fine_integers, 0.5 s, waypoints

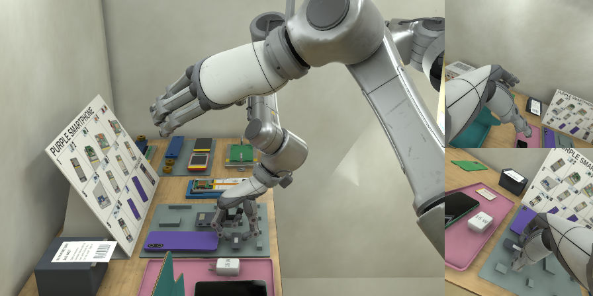R 564 -73 19, 4 12 -99, 100 -6 3, 12, tips 16 31 122, 18 71 124, 7 47 80, -11 43 71. L 612 265 441, 33 -71 -62, -89 -45 5, 104, tips 9 10 133, 25 -112 135, 7 -113 135, -11 -113 131. Base. Camera 580 985 653, 1 -93 -36, -100 1 -4
56365,-7320,1919,-22347,-21112,-1719,1165,1647,3106,12220,1804,7090,12393,661,4691,8036,-1099,4342,7119,61230,26534,44108,21093,-12603,9758,10370,877,987,13310,2491,-11248,13484,651,-11253,13532,-1137,-11328,13127,0,0,0

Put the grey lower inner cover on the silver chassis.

56372,-7268,1747,-22352,-21117,-1744,414,1747,3606,12220,1904,6590,12393,653,4702,8058,-1096,4318,7206,61202,26518,44125,21088,-12609,9769,10370,877,987,13311,2493,-11248,13484,651,-11251,13532,-1137,-11327,13127,-6,3,4
